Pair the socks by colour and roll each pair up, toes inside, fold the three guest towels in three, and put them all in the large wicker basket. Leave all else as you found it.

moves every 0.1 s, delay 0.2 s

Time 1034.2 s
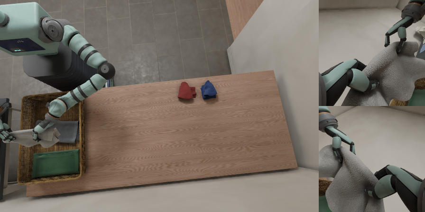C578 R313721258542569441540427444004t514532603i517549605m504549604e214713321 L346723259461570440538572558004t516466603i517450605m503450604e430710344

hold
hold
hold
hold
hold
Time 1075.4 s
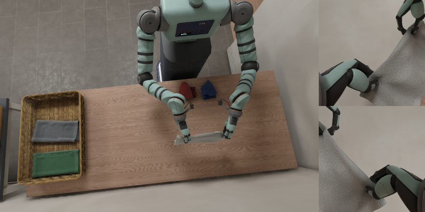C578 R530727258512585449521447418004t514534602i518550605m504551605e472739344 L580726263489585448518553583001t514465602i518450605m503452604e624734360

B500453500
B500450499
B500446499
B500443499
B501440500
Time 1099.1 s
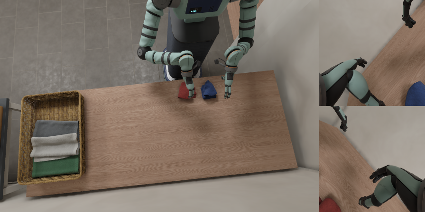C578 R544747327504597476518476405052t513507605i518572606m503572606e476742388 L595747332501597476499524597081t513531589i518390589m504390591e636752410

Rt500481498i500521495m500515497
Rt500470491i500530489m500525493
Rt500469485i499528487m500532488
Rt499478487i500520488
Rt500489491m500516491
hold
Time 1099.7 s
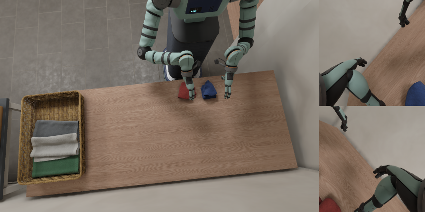C578 R544747327504597476518476405081t513478597i518602595m503600598e476742388 L595747332501597476499524597081t512531589i518390589m504389591e636752410

Rt501497496i500502499
R500498501500499500500 L500498501500501500500
R499498503500497500500t500499499 L500498502501503500500
R497499504500493500500 L500499503501507500500i500500501m500501500
R496499505500489500500 L500499503502511500500
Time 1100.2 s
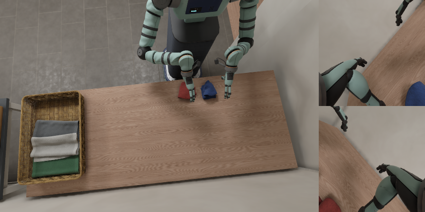C578 R544747327505597476519476405081t513469589i518610590m503610591e475741388 L594747332500597476500524597081t512531589i518390589m504389591e637752410

R495499506500487500500t500501501i500499501 L500499504503514500500t500499500
R495500506499486500500i500499500 L500499504503515500500
R495501506500485499500t500501500i500499500 L500499504503515500500i500502501
R496500506500485499500t500501500i500499500m500499501 L499499504503515499500t500499501i500501501m500500501
R496501506500486500500i500501500m501500500 L499500504503514499500i500502501m500499500
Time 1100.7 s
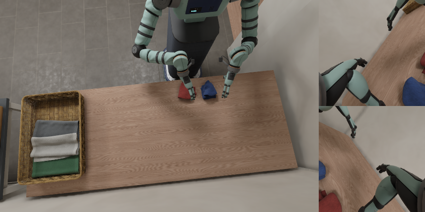C578 R541747329510597477540475412081t513469590i518609590m503610591e465738391 L594747334496598481523519595081t512531589i518390590m504390591e644749410

R496502506500486500500t500503502i500499501m500499500 L499501504503514499500t500497503i500503502m500501501
R497501506500486499500t500501502i500499502m500498502 L499501504503515499500t501500500i500501501m500501500
R497502506500486499500t500502502i500499501m500499501 L498500504503515499500t501500500m500501501
R497503506500485500500t500504504i500497502m500497502 L498500504503515498500
R498503506500485500500t500499500i500498501m500499500 L498501505503515498500t500500501m500501501
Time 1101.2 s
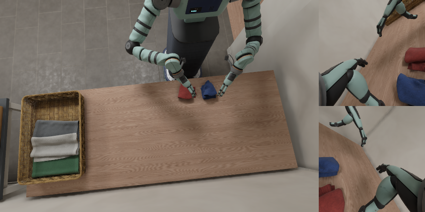C578 R539749332516597481562475426081t513471591i518608591m503609592e457734394 L593748336494599488550513586081t513529591i518393592m504391592e649745408

R498503506500486500500t500502502i500496503m500498501 L498502505503515499500t499500500i500501500
R499504506500486500500t500499500i500499501m500499502 L498502504502514498500t499499501
R499504505500485499500t500501500m500500501 L498502505502514498500t499500500i500501501
R499504505500485499500t500505503i500496502m500498501 L498502505502515498500t500499501m500501501
R499504506500486500500t500501500i500499500m500499500 L497502504502515498500i500499500m500501500e496496494
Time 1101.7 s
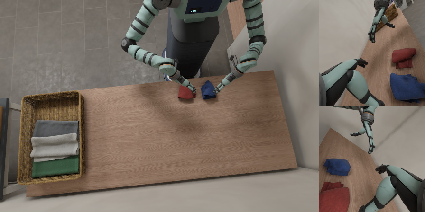C578 R538752335521597486581475446081t513473593i518605594m503607594e453731396 L592750338495600495572507569081t513529591i518393592m504392593e651742406

R500506506500486500500t500503502i500498502m500498501 L497503505502515498500t500497502i500502501m500502501
R500508505500486500500t500499500m500498502 L497505505502515497500t501500500i500501501m500501500
R501511505500486500500t500499500i500501500m500501500 L496508505501514497500t500500501i500501500m500501501
R501514505500485499500t500504502i500497501m500498501 L495510505501514497500t500501500i500501500m500499500
R501516506500485499500t500502501i500499500m500499501 L495511506501515497500t500497502i500503502m500501501
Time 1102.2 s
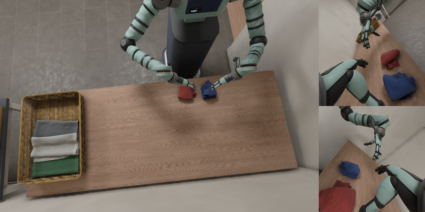C578 R538756338525597492592474470081t513476595i518603595m503605595e453731395 L590753340500600499589501545081t513527593i518394593m504393594e649740403

R502518506499486500500i500497502m500498501 L494512506501515497500t500499500i500499500m500499500
R503519506499486500500t500499500i500500501m500498502 L494513506501514497500t500496502i500501501m500501501
R502519505500486500500t500502502i500497503m500496504 L494512505501514498500t500493504i500505502m500503501
R502515504500489500500m500496503 L495510505501511498500t500501500i500501500m500501501
R502510503500493500500t500502501i500497501m500499500 L497507503500508498500i500499499
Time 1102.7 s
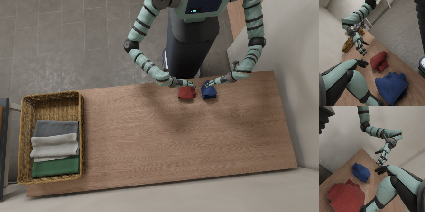C578 R539767340528596499596472497081t513477596i518601597m503603597e459736394 L587760343505600501598495519081t513525594i518395594m504393594e646739401

Rt500507503i500494502m500497500 L499503502e494503499
R500500502500499500500t500501500i500499500m500499500
Rt500502501i500497502m500498502 Li500499500
Rt500506502i500495503m500497502
Rt500511504i500491503m500495502
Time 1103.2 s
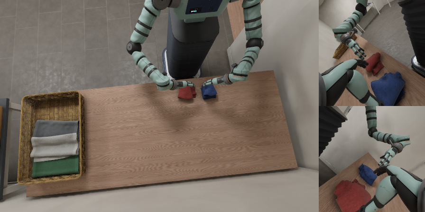C578 R540771341528596502596472507081t513482599i518596599m503599599e460737393 L586763343507600501599493509081t513527594i518396594m504394595e644740400

Rt500498499i500503499m500501500
R501499500t500493497i500507497 L501499501
Rt500491497i500508497
hold
hold
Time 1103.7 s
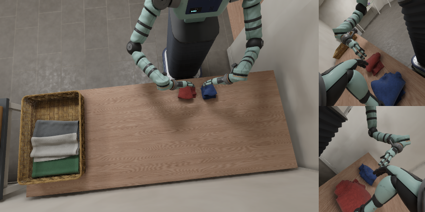C578 R540771341528596502596472506081t513483599i518597600m503598600e461737393 L586763343507600501599493509081t513527594i518395594m504394595e644740400

R501503501500500501500t500501500i500499500m500499500
R502508500t500503501i500498501m500497501
R503512500499500502500t500504501i500497501m500498500
R504515500t500501501i500499501m500498501
R503515500500500502500m500501500
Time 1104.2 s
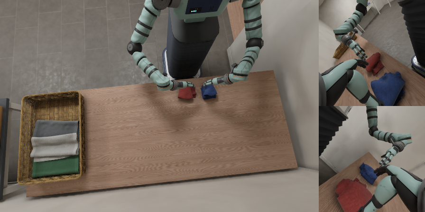C578 R540774341527596502596473507081t513482599i518597599m503597600e462738393 L586763343507600501599493509081t513527594i518395594m504394595e644740400

R503514501500500502500t500503502i500498501m500499501
R502514501t500502501m500498502
R501513501500500501500t500503501m500499501
R501512501500500501500t500501500i500500501m500499501
R500511501t500503501i500501500
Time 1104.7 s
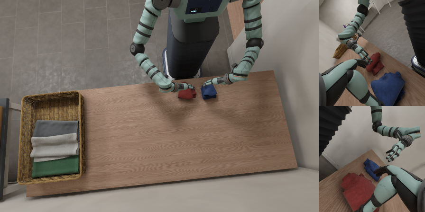C578 R541783341524597502597476507081t513484601i518594601m503596602e466742394 L586763343507600501599493509081t513527594i518395594m504394595e644740400

R500509501499500501500t500507502i500498501m500498500
R501506501t500500501i500498501m500499501
Rt500501500i500496502m500498501
Rt500498500i500499501
R499498500t500501500m500499500
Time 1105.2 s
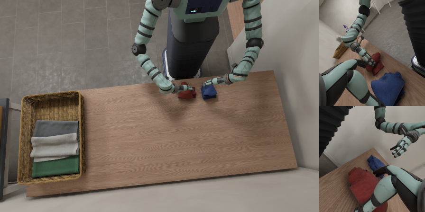C578 R542789341523597501597477507081t513488602i517593602m503595603e467743394 L586763343507600501599493509081t513527594i518395594m504394595e644740400

R499498500500500499500t500505501i500498500m500499500
R500497501t500502501i500497501m500498501
R500497501500501499500t500502501i500495502m500493502
R499498501500501498500i500496502m500491502
R499498501500500498500t500505501i500496502m500494501
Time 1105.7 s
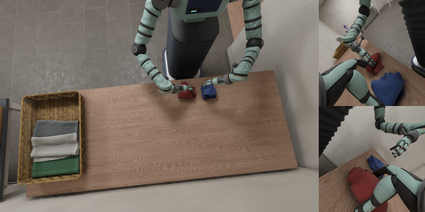C578 R541788340524597501597476507081t513490603i517590603m503592603e467743395 L586763343507600501599493509081t513527594i518395594m504394595e644740400

Rt500508501i500492501m500493501
R500498501500500498500t500508501m500494501
Rt500507500m500494500
R500498501500500498500t500505500i500496500m500495500
Rt500505500i500495500m500496500
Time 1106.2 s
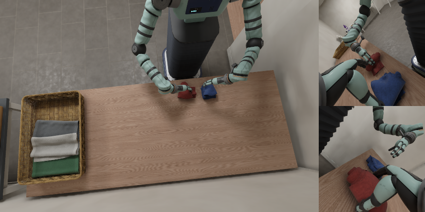C578 R541788340527596502596473506070t513498604i517580606m504581606e467744395 L586763343507600501599493509081t513527594i518395594m504394595e644740400

R499498501500500499500t500506500m500495500
R499498501500500498500t500506500i500496500m500495500
Rt500505500i500496500m500495500
R500499501500500499500t500505500i500496500m500495500
R500500501500500498500t500505500i500496500m500495500
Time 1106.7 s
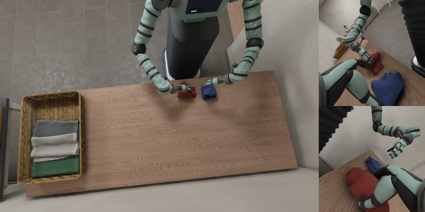C578 R541788340530595502595470506056t513506604i517575605m504574605e467745396 L586763343507600501599493509081t513527594i518395594m504394595e644740400

Rt500505500i501495500m500495500
R500499501500500498500t500504500i501493500m500495500
R500500501t500504500i500495500m500495500
R500500501500500499500t500504500i500495500m500495500
R500499501500500499500t500504500i500495500m500495500
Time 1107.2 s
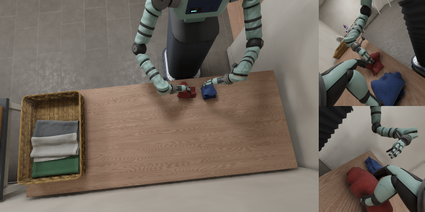C578 R541788340533594502594467506043t513512604i518567605m504567605e467746397 L586763343507600501599493509081t513527594i518395594m504394595e644740400

R500500501500500498500t500506500i500495500m500495500
Rt500504500i500495500m500495500
R500499501t500506500i500494500m500495500
R499499501500500499500i500494500m500495500
R499500501t500507500i500494500m500494500
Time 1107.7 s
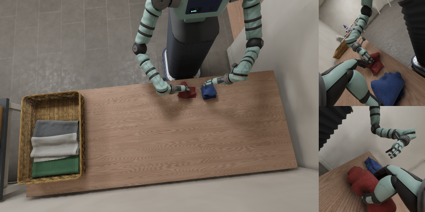C578 R541789340535594502593465506031t512517605i518561606m504560605e468746397 L586763343507600501599493509081t513527594i518395594m504394595e644740400

R499500501t500507500i500494500m500494500
R499500501t500505500i500494500m500494500
R499500501500500499500t500505500i500493500m500494500
R500500501t500507499
hold
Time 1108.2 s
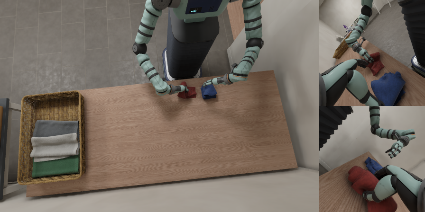C578 R540789340537593502593463506019t512522605i518554606m504553606e468747398 L586763343507600501599493509081t513527594i518395594m504394595e644740400

Rt501506498i500494498m500497498
Rt501510498i499491497m500495498
Rt501514496i499489496m500494497
Ri499490497
Rt502514496
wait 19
R500498501 L499503501t500499500i500501500m500501500
R501497501 L498508500t500498501i500502501m500502501
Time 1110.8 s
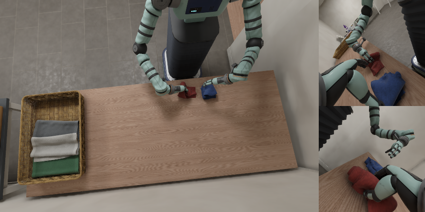C578 R540789340537593502593463506012t512525605i518550606m503550605e468747398 L586763343507600501599493509081t513527594i518395594m504394595e644740400

R501496501500500501500 L497513500t500497501i500502501
R501494501 L495516500t500499501i500501501m500502502
R501492501 L495517500i500499500m499500500
R501491501 L496517500t500497502i500502501m500501500
R501491501500500501500 L496516500t500498501i500502502m500502501
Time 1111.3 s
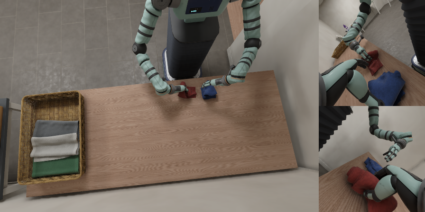C578 R540788340536593502593464506012t512525605i518550606m503550605e467746397 L584770343507600501599493509081t513525595i518397595m504396596e641743402

R501491501 L496515501i500502501
R501491501499500501500 L498514501
R501491501 L499513500t500499501i500501501m500499500
R501490501500500501500 L499512501t500496502i500503501m500501500
R500489501500500502500 L500511501t500501500i500499500m500500501
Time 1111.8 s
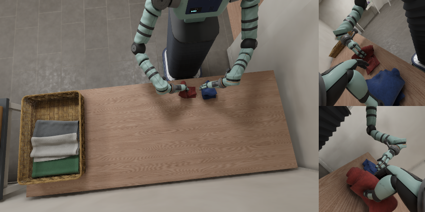C578 R541784340535594502594465506012t512525605i518549606m503550605e466744397 L583780342507600501599493509081t513523596i518398596m503398597e638746404

R500488501500500502500 L501511501t500498501i500502501m500502501
R500487501 L500512501t500501499i500499500m500501501
R500487501500500502500 L500511501
R500486501 L500510501
R500487501500500502500 L500507501500501499500t500501500e493503502
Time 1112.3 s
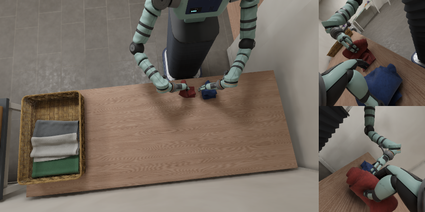C578 R540778340532595502594468506012t512525605i518549606m503550605e463741395 L582787342507600501599493509081t513521597i518400597m503399598e636749405

R500487501 L501505501
R500488501500500501500 L500502501500500499500t500500501i500501501
R500490501500500501500 L500500501t500498502i500503502m500502502
R500491502500499502500 Lt500497501i500502501m500501500
R500491502 L501498501499500499500t500498501i500503502m500502501
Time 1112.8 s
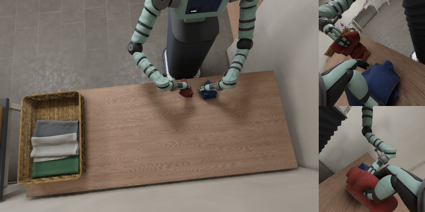C578 R540772340529596502595471506012t512525605i518549606m503550605e462738393 L582791342509600501599491508081t513522597i517399597m503399598e634750406

R500491501500500501500 L501497501t500497501i500501500m500501500
R500491501 L501497501500500499500t500497502i500503502m500502501
R499491501500500501500 L501497501i500504503m500504503
R499492501 L501496501500500499500t500495503m500506505
R500492502500500501500 Lt500493504i500506503m500504503
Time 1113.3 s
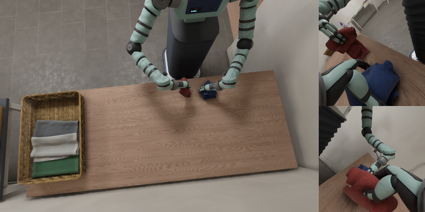C578 R540768340527596502596473507012t512525605i518549606m503550605e460735392 L583791342510599501599490508081t513518599i517403599m503402600e634749406

R500492502 L501497501500500499500t500496502i500508503m500506503
R500492501500500501500 L501497501t500495502i500507503m500506502
R499492501 L501497501500500499500t500494502i500507503m500508502
R499492502 L501497501t500496502i500507502m500505501
R499492502499500501500 L501497501500500499500t500495502i500504501m500506501
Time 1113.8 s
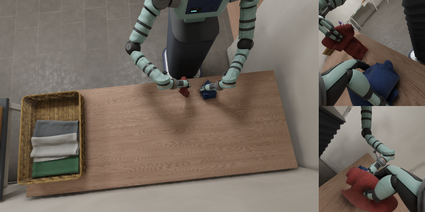C578 R539764340525597502596475507012t512525605i518549606m503550605e459733391 L583790342512599501599488508081t513512603i517412604m504410605e634749405

R500492501 Lt500492501i500504500m500505500
R500492501500500501500 L501498501500500499500t500489501i500503500m500507500
R500492502 Lt500496500i500504500m500504500
R499491501500500501500 L501498501500500499500t500498500i500504500m500505500
R499491501 Lt500498500m500505500
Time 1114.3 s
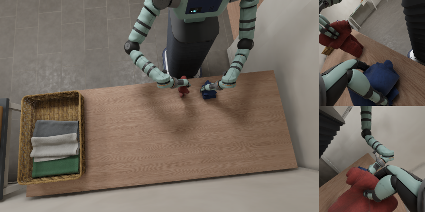C578 R539761341524597502597476507012t512525605i518549606m503550605e458731390 L583789342514599501599486508069t513500605i517419606m504419605e635748405

R499491502 L501499501500500499500t500494500i501505500
R499491502500500501500 L501499501t500492500i501503500m500505500
R500491501 L501498501500500499500t500496500i500506500m500505500
R500491501 L501498501500500498500t500497500i500504500m500505500
R499491501 L501499501t500495500i500506500m500505500
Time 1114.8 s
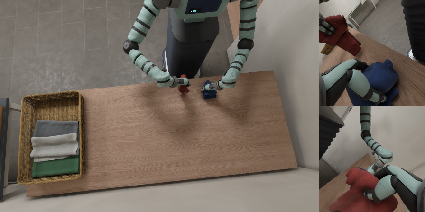C578 R538757341522597501597477507012t512525605i518549606m503550605e457728389 L583789342515599501598485508057t513495605i518425606m504425605e635748404

R499491501500500501500 L501499501500500499500t500492500m500505500
R499491502 Lt500491500i500506500m500505500
R499491502 L501499501500500499500t500492500m500505500
R499490501500500501500 Lt500496500i500507500m500505500
R500490501 Lt500497500m500505500
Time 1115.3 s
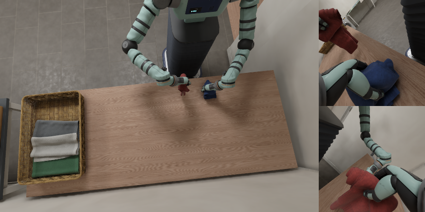C578 R537752341522598502597478507012t512525605i518549606m503550605e456725388 L584789342518598501598482508043t513487605i518432606m504432606e634747404

R500491502 L500499501500500499500t500496500i500505500m500505500
R499492502500500501500 Li500506500m500506500
R499491501 Lt500494500i500506500m500506500
R500491501499500501500 L501500501t500494500i500506500m500506500
R500491502499500502500 L501500501500500499500t500493499i500507499m500506499
